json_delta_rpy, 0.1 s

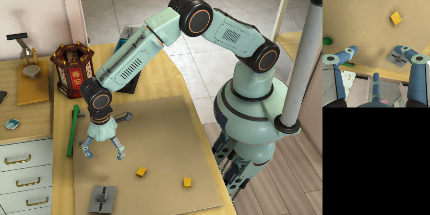R 561 190 129, -1 -1 -100, 27 96 -1, 95, tips 0 -56 147, 48 28 147, -48 28 147. Base. Camera 523 940 1046, -14 -70 -70, -98 19 1

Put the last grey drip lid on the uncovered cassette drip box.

{"arm": {"position": {"x": 5.3, "y": 19.6, "z": -9.7}, "rotation": {"roll": -0.1, "pitch": 0.1, "yaw": 0.1}, "grip": 0.68}}
